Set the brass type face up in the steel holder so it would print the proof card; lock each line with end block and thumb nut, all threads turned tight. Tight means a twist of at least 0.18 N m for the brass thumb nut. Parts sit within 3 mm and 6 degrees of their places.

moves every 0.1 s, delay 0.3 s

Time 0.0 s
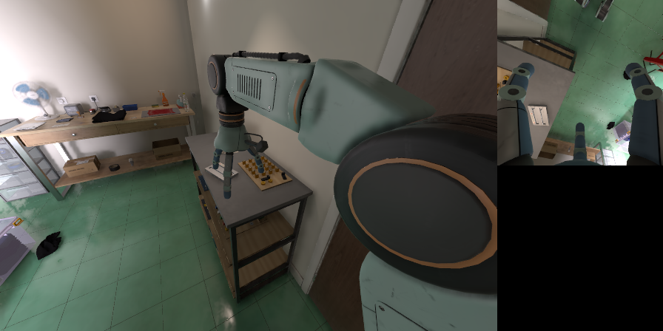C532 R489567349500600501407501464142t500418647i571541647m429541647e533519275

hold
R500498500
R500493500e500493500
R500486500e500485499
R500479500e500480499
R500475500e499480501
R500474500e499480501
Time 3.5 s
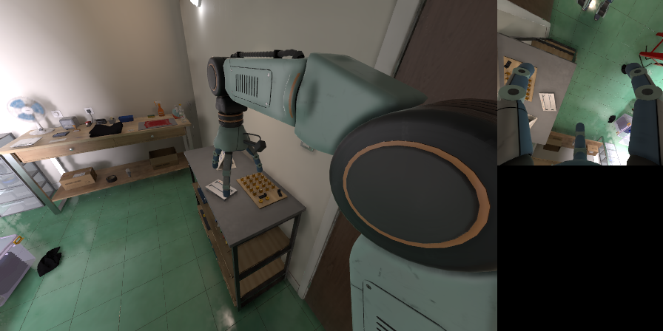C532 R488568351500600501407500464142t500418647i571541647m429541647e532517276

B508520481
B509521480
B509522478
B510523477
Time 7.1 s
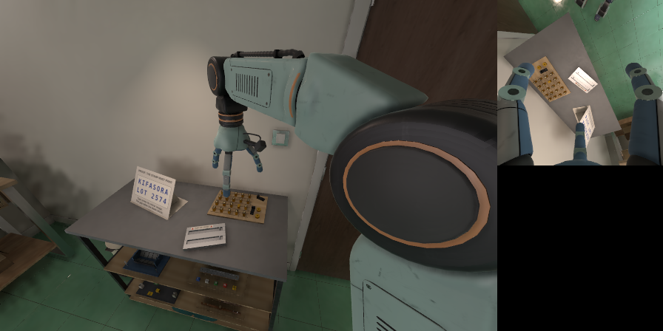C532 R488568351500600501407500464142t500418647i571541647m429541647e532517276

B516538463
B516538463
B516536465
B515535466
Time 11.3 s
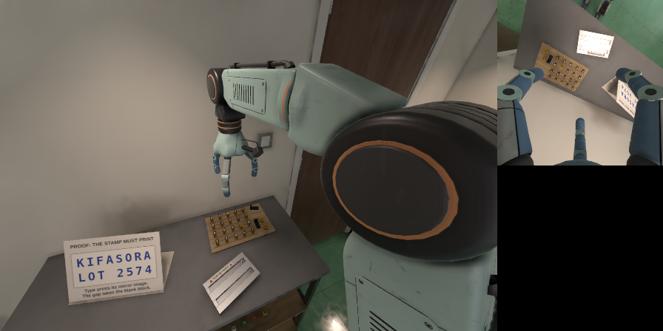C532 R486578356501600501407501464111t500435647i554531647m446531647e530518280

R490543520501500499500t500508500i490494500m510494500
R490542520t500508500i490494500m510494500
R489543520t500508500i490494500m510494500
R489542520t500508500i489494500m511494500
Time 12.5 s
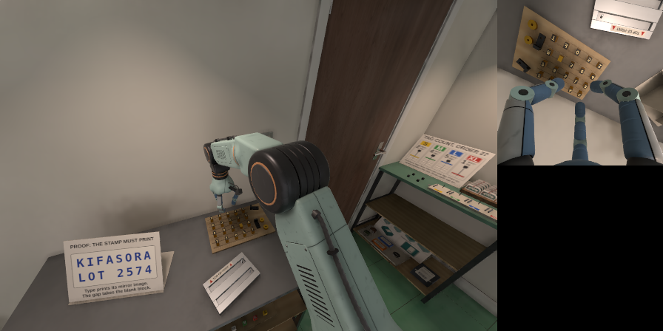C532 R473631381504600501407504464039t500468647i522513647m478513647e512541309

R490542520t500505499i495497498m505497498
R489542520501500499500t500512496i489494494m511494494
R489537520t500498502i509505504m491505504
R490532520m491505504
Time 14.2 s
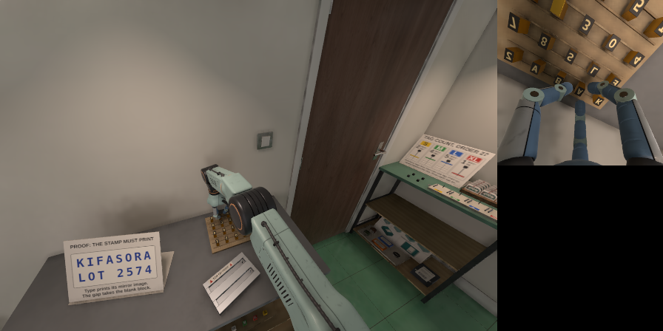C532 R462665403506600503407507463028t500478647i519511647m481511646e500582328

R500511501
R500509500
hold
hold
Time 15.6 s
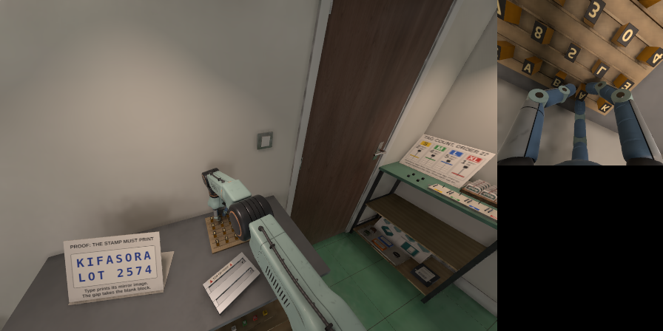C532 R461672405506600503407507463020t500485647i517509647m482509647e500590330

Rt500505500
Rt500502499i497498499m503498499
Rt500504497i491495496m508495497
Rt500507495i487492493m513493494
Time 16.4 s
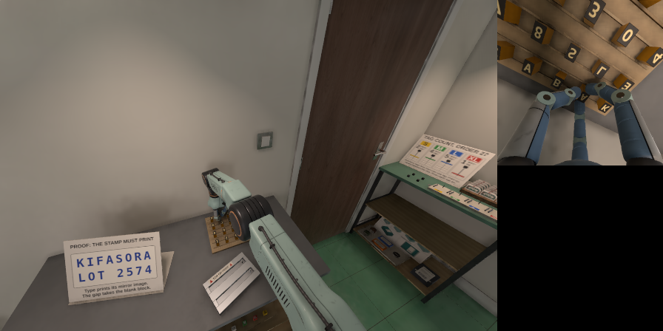C532 R461672405506600503407507463012t500494645i515508646m484508646e500590330

R503481492500498500500
R506484483499497500500
R510489472499496501500
R515495462499495501500
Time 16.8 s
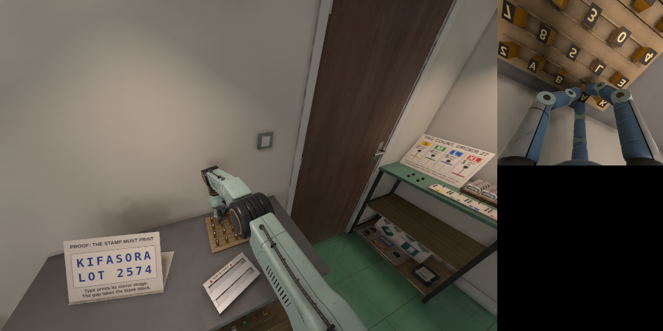C532 R462665403506600503408507462011t500494645i515508646m484508646e501582328

R518498455499493501500
R519500450498492501500
R519500448498492501500
R519500448498493501500
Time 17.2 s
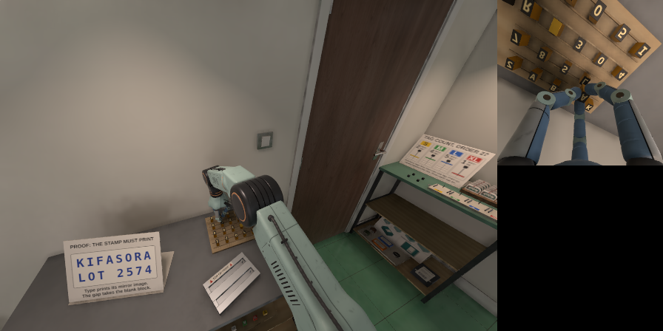C532 R467662391505600503410505456011t500494645i515508646m484508646e505560320

R520500448498493501500
R519501448498492502500
R519501449498492502500
R518501453498493501500
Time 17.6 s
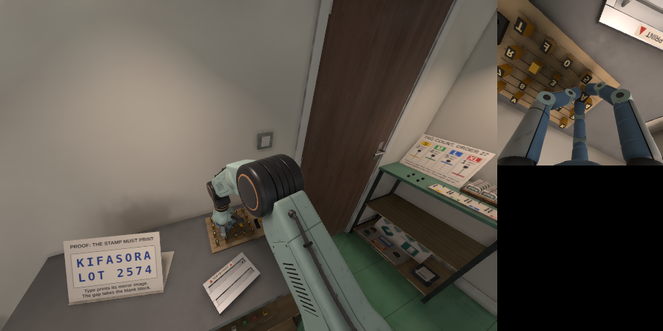C532 R474662369502600502416503446011t500494645i515508646m484508646e510543309

R516501459498494501500
R511501470498496500500
R507501481499497500500
R503500491
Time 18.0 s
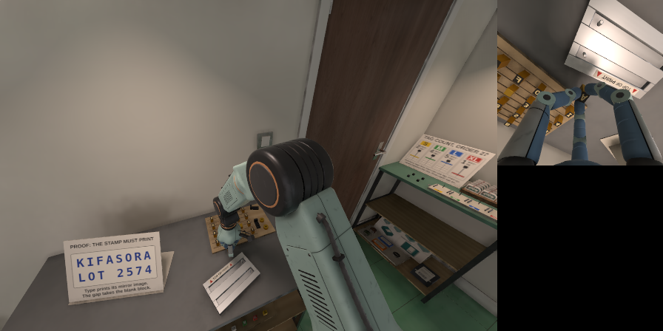C532 R482663348499600500423500437011t500494645i515508646m484508646e515533300

R501500497
R500500499499500500500
hold
hold
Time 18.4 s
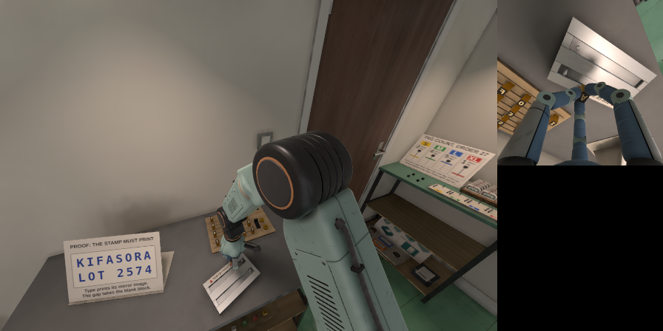C532 R485663341499600499425499434011t500494645i515508646m484508646e516531298

hold
hold
R501504499499499500500
R502508498499498500500
R502510498
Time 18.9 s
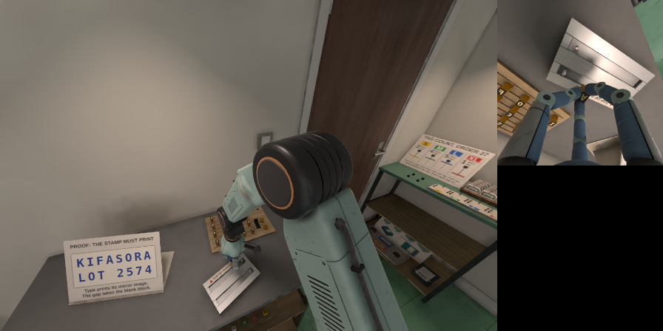C532 R485663341499600499425498434011t500494645i515508646m484508646e516531298

R501511499499499500500
R500512499
R500511500500500500500t500506497i487493493
R500508500
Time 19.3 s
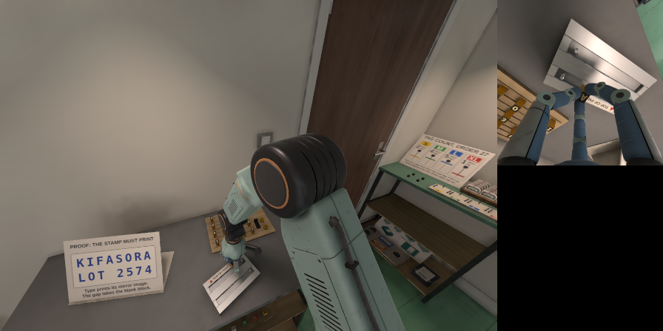C532 R485667340499600497426497433011t500494645i515508646m484508646e515533300

R500505500
R498503498
R496502496
R495501495
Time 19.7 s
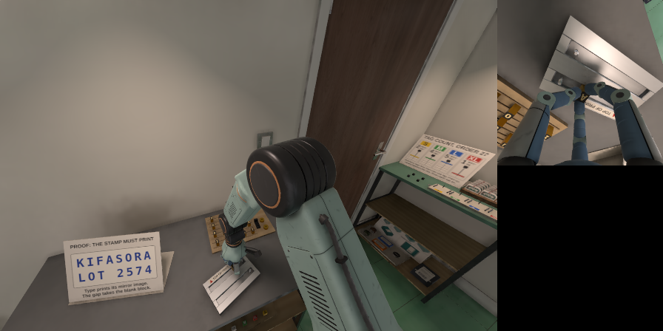C532 R485671340499600497426497433011t500493645i515508646m484508646e513535302

R494500494
R494500495
R496500496
hold
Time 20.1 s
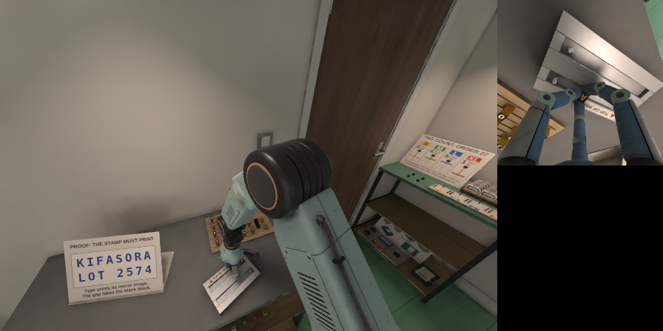C532 R483671338499600497426497432011t500493645i515508646m484508646e512535302

hold
hold
Rt500503498i493497497m506497497
Rt500499500i499500500m501500500
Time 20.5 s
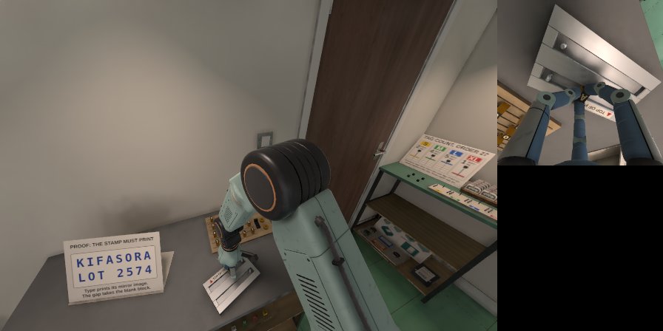C532 R482671337499600497426497432011t500493645i515508646m484508646e512535301

Rt500498500i502501500m498501500
Rt500496500i504502500m497502500
Rt500487501i506504500m494504500
Rm494505500
Ri501501500m498503500
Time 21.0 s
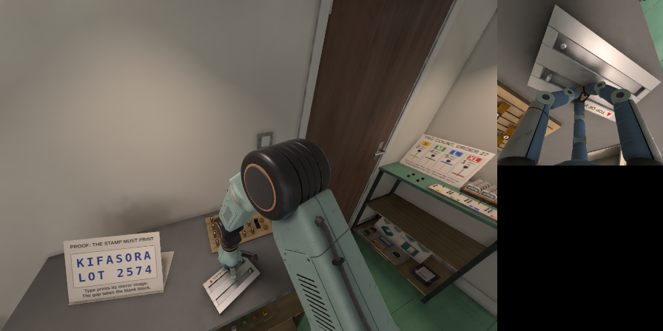C532 R482671337499600497426497433016t500491645i517509646m482509646e512535301

Rt500497500i498500500m503499500
hold
Rt500499500
hold
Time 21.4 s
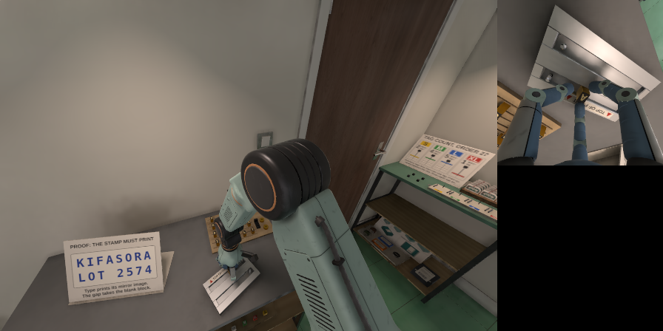C532 R482671337499600497426497433030t500479646i520511646m478513646e512535301

hold
R500495501
R500490502
R502485507500501499500
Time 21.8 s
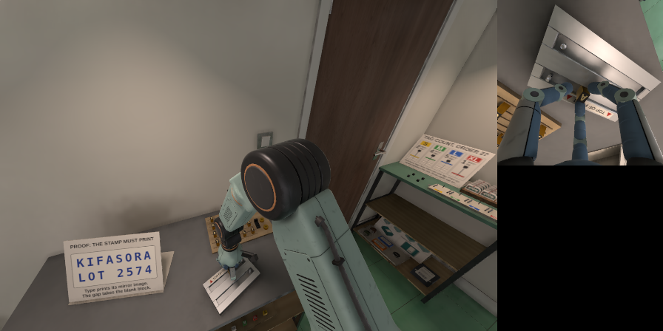C532 R482671337499600497426497432028t500478646i519511646m481511646e512535301

R505483515500503499500
R508487527501505499500
R511493537501507499500
R513497544501508498500
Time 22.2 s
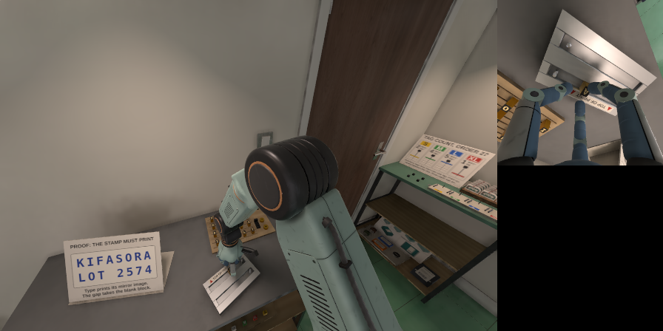C532 R483666340499600497425498434028t500478646i519511646m481511646e514533300

R515499548502509498500
R515500549502509498500
R515500551502509498500
R515502550502509498500
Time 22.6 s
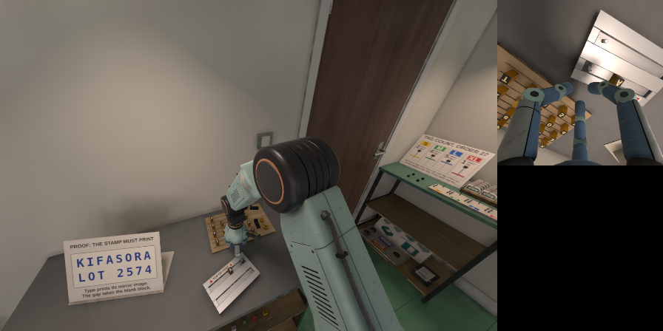C532 R490663361502600499417501445028t500478646i519511646m481511646e517537307

R515504550502510498500
R513506544503509498500
R512507539503507498500
R509507529502505499500
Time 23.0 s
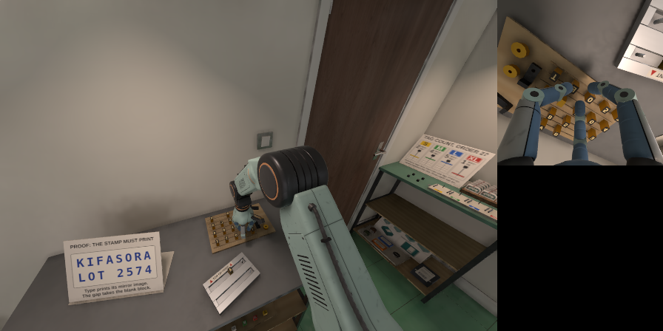C532 R496664380504600500411504456028t500478646i519511646m481511646e518547317

R506506519501503499500
R503503509
R501501503
hold
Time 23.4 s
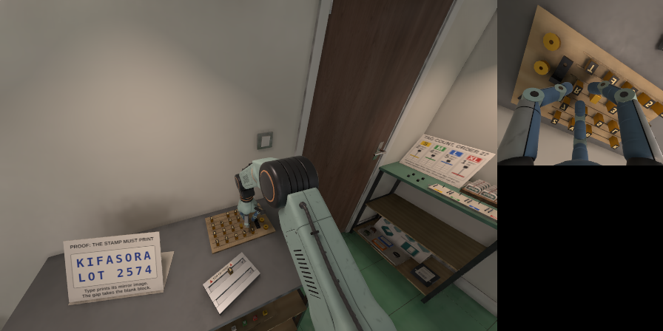C532 R500667393506600502407507463028t500478646i519511646m481511646e519555324

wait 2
R500503500
R500505499
R501507499
R500508500
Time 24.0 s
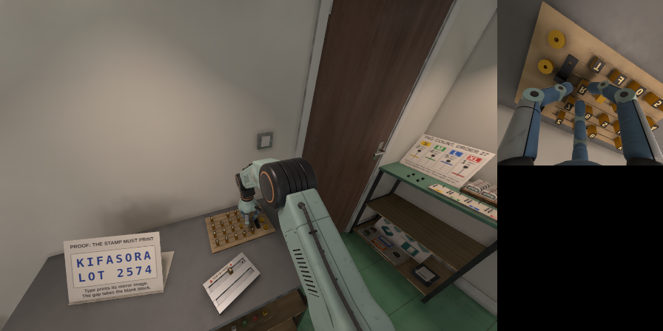C532 R500668394507600502407507463028t500478646i519511646m481511646e519556325

R500508501
R500506500
hold
R500501500
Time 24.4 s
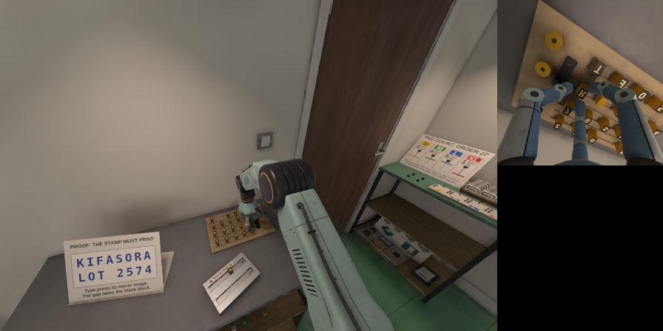C532 R500671394507600502407507463028t500478646i519511646m481511646e519558326

hold
hold
Rt500505500i496497500m503498500
hold
Rt500505500i496497500m503498500
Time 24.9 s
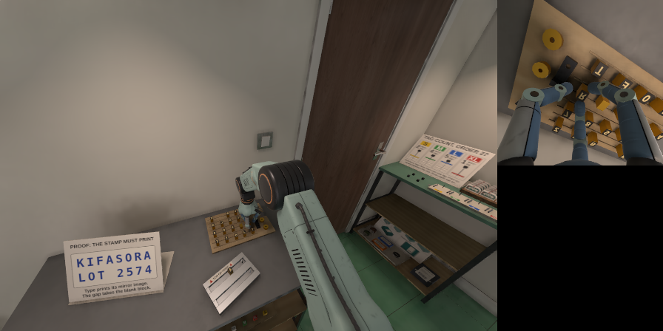C532 R500672394507600502407507463028t500478646i519511646m481511646e519558326

Rt500505500i499500500m499501500
Rt500505500i500501500
Rt500505500
Rt500505500
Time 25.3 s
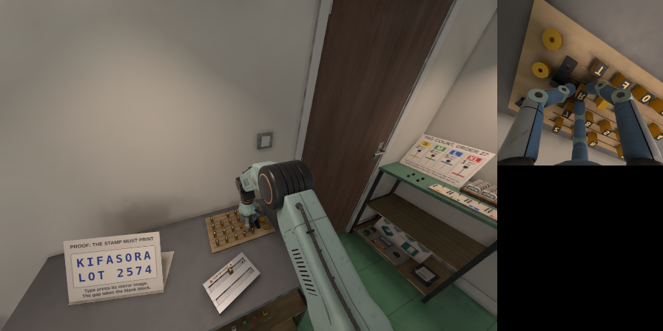C532 R500672394507600502407507463020t500485647i517509647m482510646e519558326

Rt500505500
Rt500503500
Rt500503498i494496497m505498498
Rt500506496i489493495m510495496
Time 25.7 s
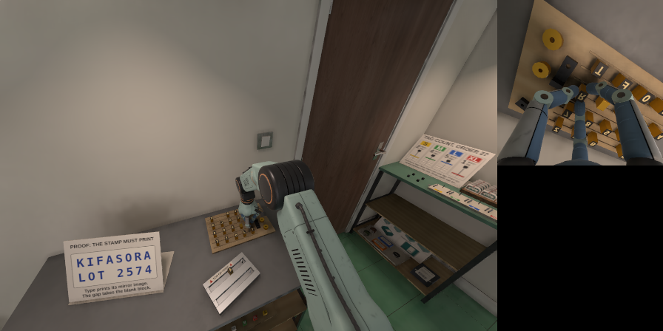C532 R500672394507600502407507463018t500491647i517510647m481511646e519558326

Ri490494495
R500499500i491496496
R500494500
R500488499500499500500m508495496
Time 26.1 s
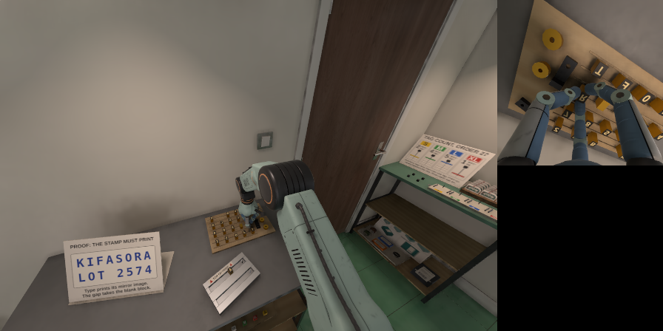C532 R500672394507600502407507463013t500493645i515508646m483510646e519558326

R499483496i490496495
R498480492500499501500m509495496
R495484482499497501500t500505497i490495495
R493489472499494501500t500506497i489495495m511495495
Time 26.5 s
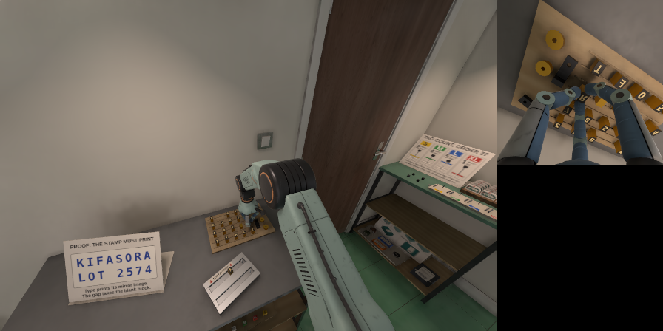C532 R500667393507600503408507462013t500493645i515508646m483509646e519555324

R490495461499492501500t500507496i488494494m512494494
R487499454498492502500
R486500450498491502500
R487500449498491502500
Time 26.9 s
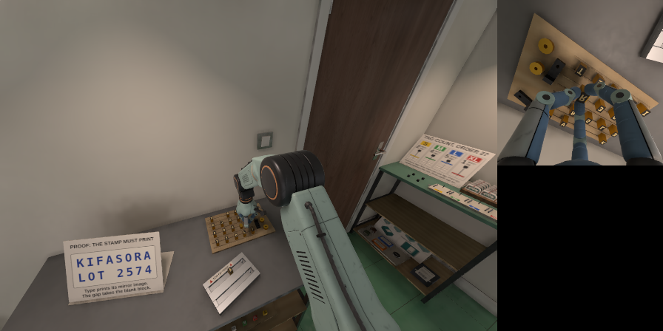C532 R497663382505600502411505455012t500493645i514508646m483509645e519546317

R487500449498491502500
R486502449498491503500
R487503453498491502500
R490503460499492502500
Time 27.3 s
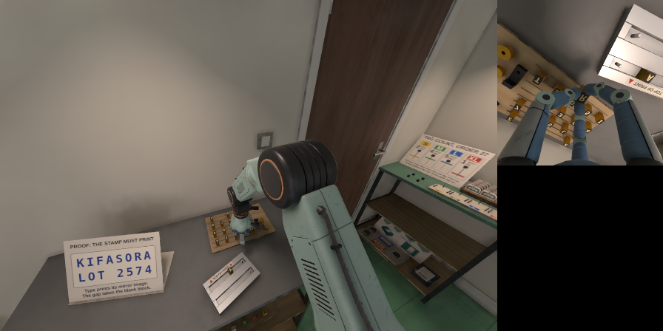C532 R491663360502600501417502444012t500493645i514508646m483509645e518536306

R493503471499494502500
R495503480499496501500
R497502491
R499501496
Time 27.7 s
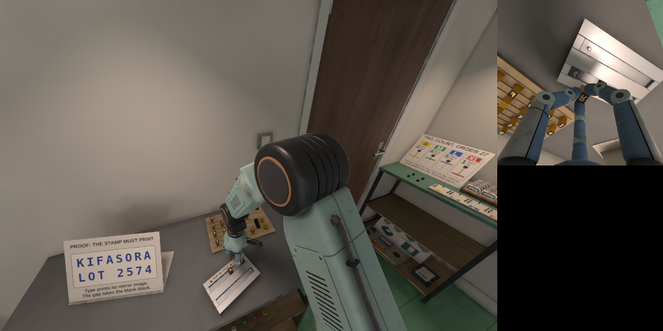C532 R486664342498600500425498434012t500493645i514508646m483509645e516532299

hold
hold
hold
R499503500
